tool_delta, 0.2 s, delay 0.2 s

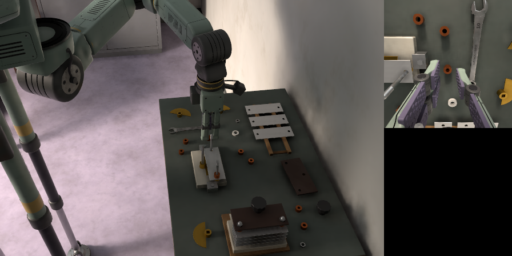R 38 710 749, 0 100 0, -13 0 99, 25. Base. Camera 1528, -1 69 73, 100 1 0

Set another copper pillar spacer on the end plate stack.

R500499515500500500484 B500500500
